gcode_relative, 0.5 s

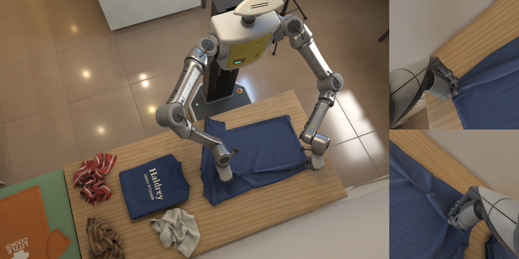R 623 -294 880, -24 0 -97, 97 -1 -24, 0, tips 17 40 135, 24 54 136, 7 54 136, -11 51 132. L 726 177 849, -24 0 -97, -97 1 24, 0, tips 17 -41 135, 25 -56 136, 6 -55 137, -11 -52 132. Base. Camera 845 -553 2459, -31 11 -94, 34 94 0

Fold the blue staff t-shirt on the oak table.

T1 G91 G1 X-29.5 Y-0.1 Z-40.7 A0.3 B3.6 C0.0 S0.0
T1 M100 (thumb) -1.7 -11.7 4.0
T1 M100 (index) 2.4 9.4 3.3
T1 M100 (middle) 0.0 7.7 2.2
T1 M100 (ring) 0.0 6.9 0.6
T2 G91 G1 X-11.0 Y0.5 Z-16.1 A0.1 B3.7 C0.0 S0.0
T2 M100 (thumb) -2.0 11.4 4.5
T2 M100 (index) 1.3 -8.5 2.6
T2 M100 (middle) 0.7 -7.9 1.8
T2 M100 (ring) 0.0 -5.1 0.0
